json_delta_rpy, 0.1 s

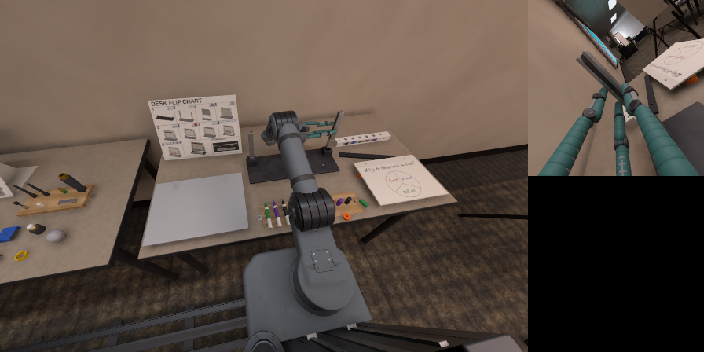R 657 -286 179, 0 -100 0, -100 0 2, 33. Base. Camera 14 156 734, 60 -11 -79, -17 -98 0

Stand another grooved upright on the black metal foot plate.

{"arm": {"position": {"x": -0.8, "y": -0.9, "z": -4.5}, "rotation": {"roll": 0.0, "pitch": -0.5, "yaw": 0.0}, "grip": 0.00}}
